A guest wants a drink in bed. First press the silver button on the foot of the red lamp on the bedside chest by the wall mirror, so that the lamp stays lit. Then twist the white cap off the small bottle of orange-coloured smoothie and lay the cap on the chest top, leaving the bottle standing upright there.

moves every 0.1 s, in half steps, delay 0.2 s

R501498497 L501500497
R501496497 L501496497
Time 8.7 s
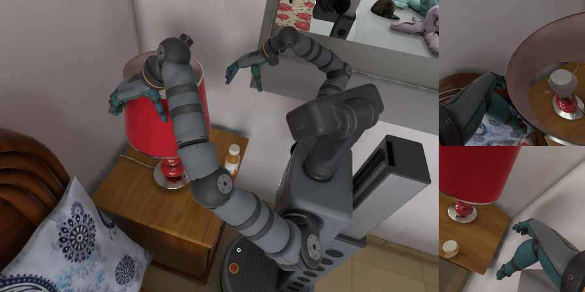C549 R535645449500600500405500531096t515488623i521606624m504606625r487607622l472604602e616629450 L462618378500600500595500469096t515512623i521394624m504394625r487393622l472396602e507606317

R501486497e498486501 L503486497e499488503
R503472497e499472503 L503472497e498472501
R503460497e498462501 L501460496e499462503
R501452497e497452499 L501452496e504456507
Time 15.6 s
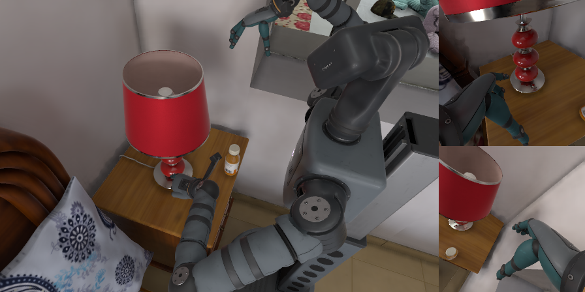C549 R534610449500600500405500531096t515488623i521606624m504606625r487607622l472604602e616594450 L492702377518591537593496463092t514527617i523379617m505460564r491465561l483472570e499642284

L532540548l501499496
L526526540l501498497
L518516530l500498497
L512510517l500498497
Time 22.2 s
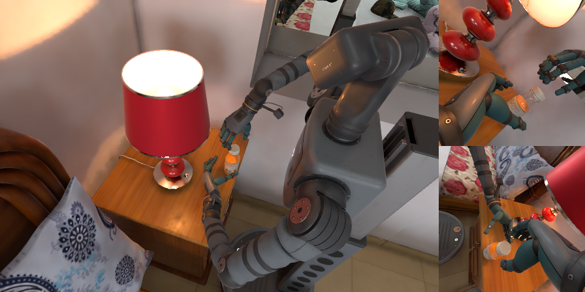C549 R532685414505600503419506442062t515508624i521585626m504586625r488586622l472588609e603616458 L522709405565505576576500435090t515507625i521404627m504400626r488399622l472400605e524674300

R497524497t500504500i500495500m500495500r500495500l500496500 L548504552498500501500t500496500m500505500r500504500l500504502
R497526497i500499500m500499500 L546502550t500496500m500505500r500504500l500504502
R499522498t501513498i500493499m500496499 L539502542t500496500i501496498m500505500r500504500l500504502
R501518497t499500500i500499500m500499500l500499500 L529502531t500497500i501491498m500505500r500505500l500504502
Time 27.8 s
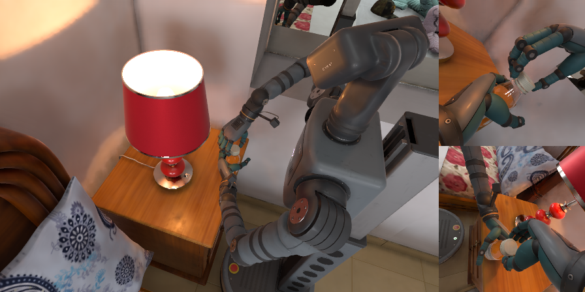C549 R531694414505600504420506441047t514515624i521578625m504577625r488579622l472580609e600622459 L537711421565505576576500435072t515498625i521412625m504409625r488408622l473406607e532677313

R503500497499500498500 Lt500496500i501505500m500505500r500505500
Lt500496500i501505500m500505500r500505500
Lt500496500i500505500m500505500r500505500
Lt500496500i500505500m500505500r500505500
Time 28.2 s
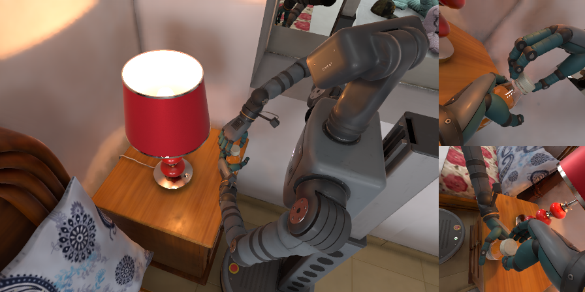C549 R531694414506600504420507441047t514515624i521578625m504577625r488579622l472580609e600622459 L537711421565505576576500435061t515493624i521419625m504415625r488414622l473407608e532677313

Lt500496500i500505500m500505500r500505500
Lt500496500i500505500m500505500r500505500
Lt500496500i500505500m500505500r500505500
Lt500496500i500505500m500505500r500505500
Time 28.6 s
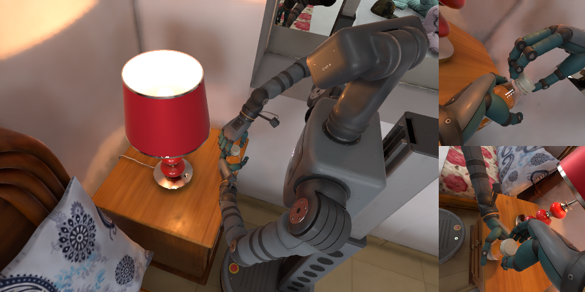C549 R531694414506600504420507441047t514515624i521578625m504577625r488579622l472580609e600622459 L537711421565505576576500435051t515489624i521425625m504421625r488420622l473407608e532677313

Lt500496500i500505500m500505500r500505500
Lt500496500i500505500m500505500r500505500
Lt500496500i500505500m500505500r500505500
Lt500496500i500505500m500505500r500505500
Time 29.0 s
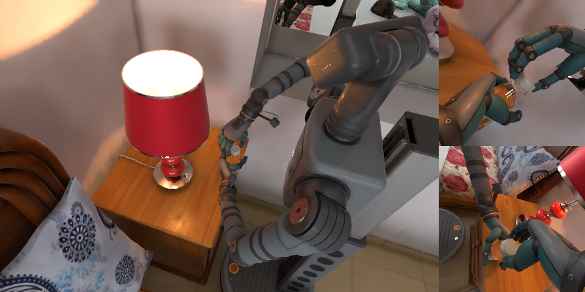C549 R531694414506600504420507441047t514515624i521578625m504577625r488579622l472580609e600622459 L537711421565505576576500435040t515484624i521431625m504427625r488426622l473407608e532677313

Lt500496500i500505500m500505500r500505500
Lt500496500i500499500m500505500r500505500
Lt500501500m500505500r500505500
Lt500501500i500498500m500505500r500505500
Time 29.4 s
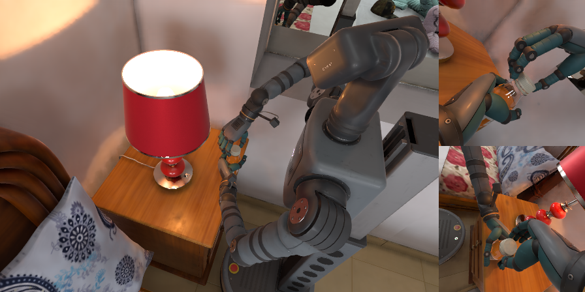C549 R531694414506600504420507441047t514515624i521578625m504577625r488579622l472580609e600622459 L537711421565505576576500435030t515480625i521436625m504433625r488433622l473407608e532677313

Lm500505500r500505500
Lm500505500r500505500
Lm500505500r500505500
Lm500505500r500505500
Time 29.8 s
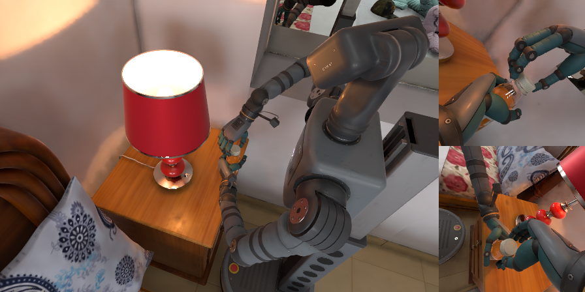C549 R531694414506600504420507441047t514515624i521578625m504577625r488579622l472580609e600622459 L537711421565505576576500435029t515481625i521434625m504440625r488439622l473407608e532677313

Lm500505500r499500500
Lm500505500
Lt500493499i500503499m500501499r500502499l500502501
Lt501479495i499510497m500503497
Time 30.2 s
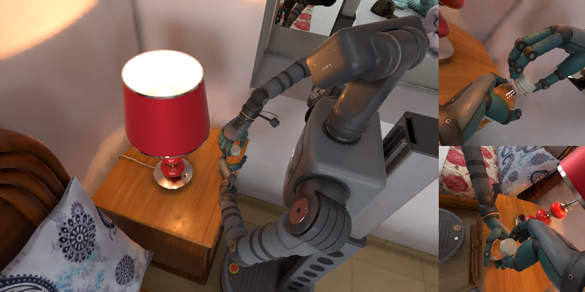C549 R531694414506600504420507441047t514515624i521578625m504577625r488579622l472580609e600622459 L537711421565505576576500435026t515481625i521434625m504446625r487441622l472407608e532677313

Lt503468490i499516495m500506496r501504498l500502501
Rt501505500i500495500m500496500r500495500l500495500 Lt503468489i499516495m500507497r501505498l500502501
R503498495501498502500 L499502498t502475491m501506497r501506497
Rt500505500m500496500r500495500 L499504498t501478493l501503501
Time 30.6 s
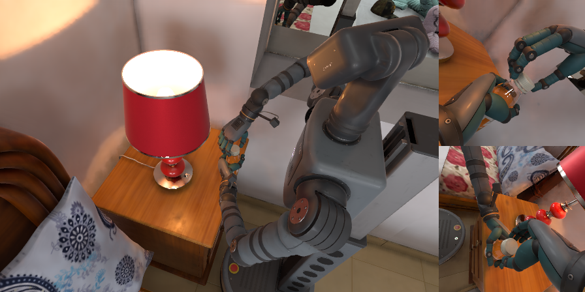C549 R531694414506600504420507441047t514516624i521577625m504577625r488579622l472580609e600622459 L537710421565505576576500435010t516469621i521440623m504449623r488442621l472409609e532677313

R501500496500496500500t500505500i500495500m500496500r500495500l500495500 L501506497
R501500497500496500500t500504500m500496500r500495500l500495500 L501510497m500504499r500503499l501501500
R501498497500496500500t500499500i500495500m500501500r500495500l500495500 L499512498
R501500497500494500500t500507499i500498500m500499500r500496500l500497500 L501514496
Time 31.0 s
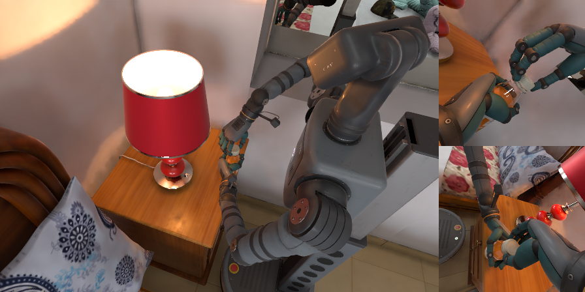C549 R531694413505600504421506439036t515521625i521571625m504572625r488572622l472573609e600622459 L537711421565505576576501435008t517469621i521441623m505451622r488445620l472411609e533677314

Rt502521495i500492498m500496499
R500498500500496500500t503533490i500486496m500492498 Lt498477492m500503498r500501500l500498499
R499498498500496500500t502525493i500489497m500493498
R499500498500484500500t502525493i499487497m500491498r500498500l500498500
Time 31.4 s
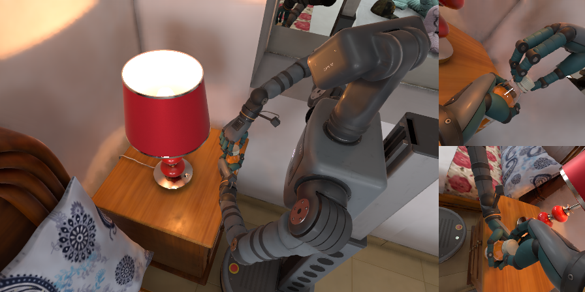C549 R531694413505600504423506437033t515523624i521570625m504572625r488567622l472570609e600622459 L537711421565505576576502435008t518470622i521441623m505451623r488445619l473412610e533677314

R501500497500464500500t502528491i499485496m501490497
R501498497500442500500t502531489i499483495m501489497 Lt497478493i500511496m500502499r500502500l500497499
R501498496500426500500t500534487i499481494
R501498496500412500500t496533487i500480494
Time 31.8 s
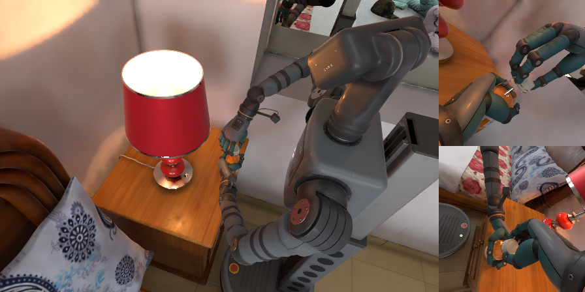C549 R531694414504600505437506423032t519524624i521570625m503571625r488565622l472568609e598623459 L537711421565505576576502435008t518469621i521441623m504451622r488445620l473412610e533677314

R503498495500400500500t491533488 Lt497478493i499508498m500502500r500504499
R503498495500394500500t488530488
R499496496501396502500t487527489i500484495m502490497e420536486
R495496497501402502500t488524490i499490497m501488496r500495498 Lt501476492i499510497m500503498r500502499l500501500
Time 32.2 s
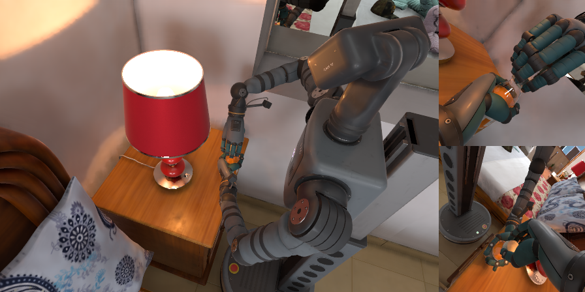C549 R532694413500600506500506400022t526530623i521565624m503570625r488565622l472568609e589631459 L536711421564505577577501436008t518469621i521442622m504451622r488444621l473411609e533678314

R494498496501410502500t496526489i499490497m500488497l500496500
R494496496501428502500i499492498m500489497l500495500
R494496494501462502500t496518492m500491498l500494500
R496498493t495516493i500490497m501491498l501495500
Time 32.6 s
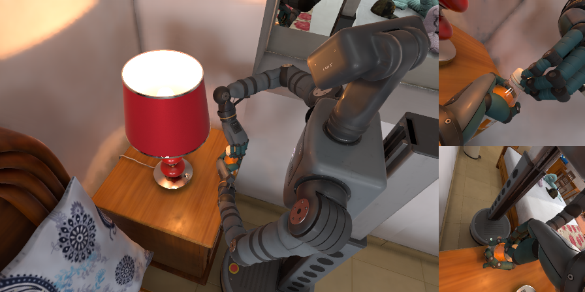C549 R532694414496600504565505424000t524545619i521555622m504564624r487562620l472566609e574638455 L535711421564505576576501435007t520468621i521442623m504451622r488445620l473414610e532677314

R496498495503498501500t494516492i500489496m501491497
Rt494517492i499488496m501490497l500497500
Ri499487495l500497500 L513514500
R494496496t496513494i499487495m500493497r500500501l500499500
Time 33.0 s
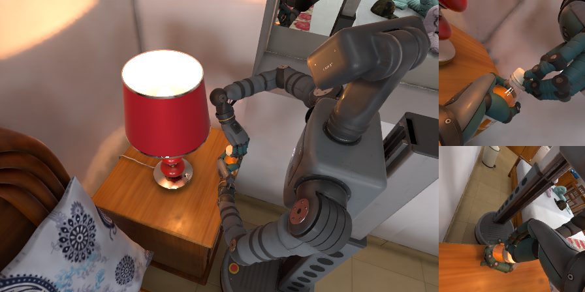C549 R532694414496600504573505432000t526549618i521556623m504561624r488561620l473560609e570639454 L535711421565505576576501435007t521468621i521441623m504451622r488445620l473414610e532677314

R495484497t493497501i500499499m500503499r500507502l499508501
R495472497501504504500t490472507i500516502m500512501r500516502l499516502
R493468498501510504500t490461507i501521502m500526502r500521501l499522501
R491472499503522503500t490458505i501523501
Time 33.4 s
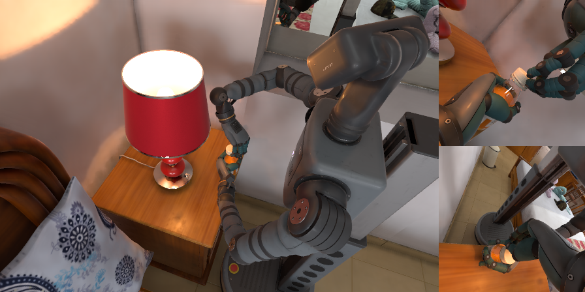C549 R532692413496600504573505432000t525550618i520559624m504560623r488564621l472563610e570639454 L535711421565505576576500435007t521468621i521441623m504451622r488445620l473414610e532677314

R491478499503540501500t497478500r500510499l501512498
R489486499501556502500t499492499i500507499l501507498
R494494500500566500500r500502500
R498498501500574500500e551472515
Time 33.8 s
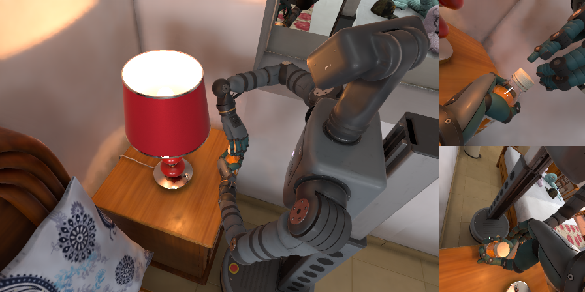C549 R530686413495600506555508417059t515509624i521583626m504584626r488584622l472583610e572636456 L536711422565506576576502435007t520468621i521441623m504451622r488445620l473414610e532677314

R500500500500576500500
R502498499500574500500
R501500497500576500500
R499500498500576500500
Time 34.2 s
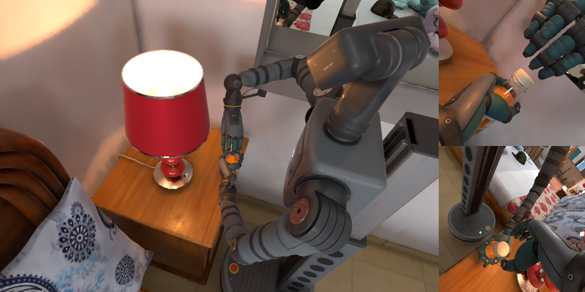C549 R529685414499600507502507400060t515509624i521584625m504584626r488585622l472586609e583631459 L536711422565506576576502435007t520468621i521441623m504451622r488445620l473413610e532677314

R500502500501576502500
R500504500501576502500 Lt500477492r500501500l499498500
R501504497500574500500
R501500497498566501500
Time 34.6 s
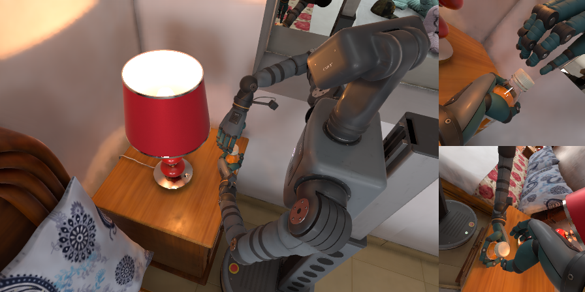C549 R529686414503600507446508416060t515509624i521584625m504584626r488585622l472586609e595624460 L536711422565506576576502435007t520468621i521441623m504451622r488445620l473413610e532677314

R499498496498538501500
hold
hold
hold
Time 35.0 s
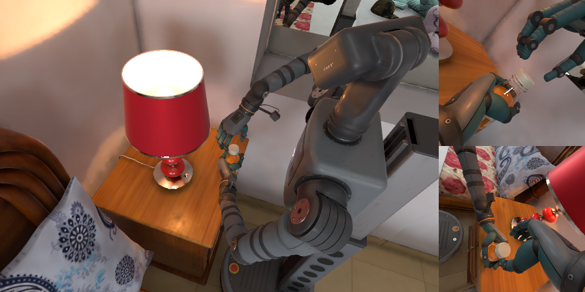C549 R529686413506600505419507442060t515509624i521584625m504584626r488585622l472586609e600620459 L537711422565506576576502435007t520468621i521441623m504451622r488444621l472412610e533677314

R502504499t500506500i500496500m500496499r500496500l500495500
R504510501t500507500i500495500m500495499r500495500l500494500
R504516501i500495500m500495500r500495500
R504520501t500504500i500498500m500499500r500497500 Lt502477492r500503499l501501500
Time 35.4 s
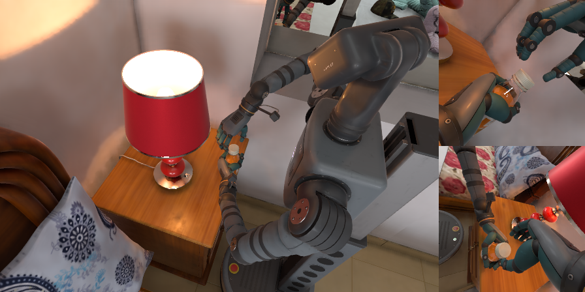C549 R529687414506600505419507442055t515511624i521582625m504582625r488583622l472583609e600620459 L537711422565506576576501435007t520468621i521441623m504451622r488444621l472412610e533677314

R506520498t501512499i500494500m500498500
R503518497t500502500i500499500m500499500
R501516497t500498500
R501516497t500494500
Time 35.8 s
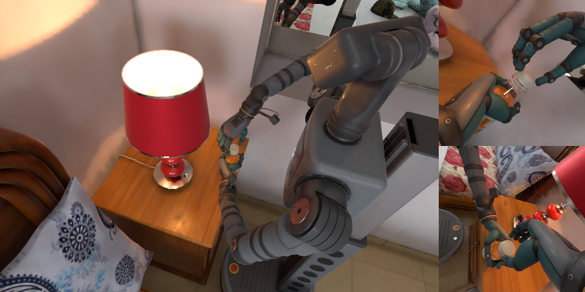C549 R530691414506600505419507442042t515521624i521576625m504579625r488579622l472580609e600621459 L536711422565506576576502435007t520468621i521441623m504451622r487444620l472413610e533677314

R500512500t500496500
R499506498t500499500
R501502497
hold
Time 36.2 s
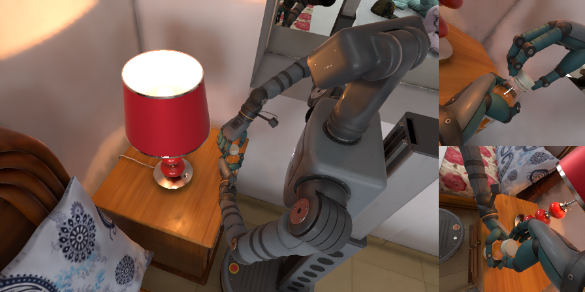C549 R530694414506600505419507442047t515515624i521578625m504578625r488579622l472580609e599622459 L536711422565506576576502435007t520468621i521441623m504451622r487444620l472413610e533677314

hold
hold
R501496497498498501500t500504500i500496500m500495500r500495500l500494500
R502494499
R500496500498500501500t500504500i500496500r500495500l501494500
